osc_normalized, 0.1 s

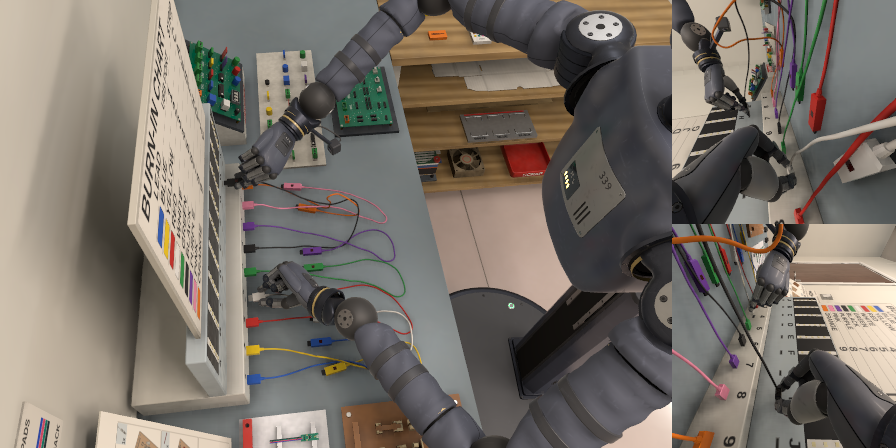R 671 -195 126, 82 13 -56, 3 96 28, 1, tips 10 35 125, 17 58 127, 7 45 62, -10 43 56, -22 42 51. L 623 18 41, 84 5 -55, -13 98 -11, 3, tips 16 -34 125, 16 -59 127, 7 -45 63, -10 -43 56, -22 -42 51. Base. Camera 512 449 992, -3 -53 -85, -100 2 2

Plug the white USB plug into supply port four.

[0.000, 0.000, 0.000, 0.022, 0.003, 0.000, 1.00, 0.001, -0.007, 0.002, 0.000, 0.000, 0.000, 0.000, 0.000, 0.000, 0.000, 0.000, 0.000, 0.000, 0.000, 0.000, 0.008, 0.000, 0.003, 0.029, -0.006, -0.020, 1.00, 0.000, 0.000, 0.000, 0.000, 0.000, 0.000, 0.000, 0.000, 0.000, 0.000, 0.000, 0.000, 0.000, 0.000, 0.000, 0.000, 0.000, 0.000]
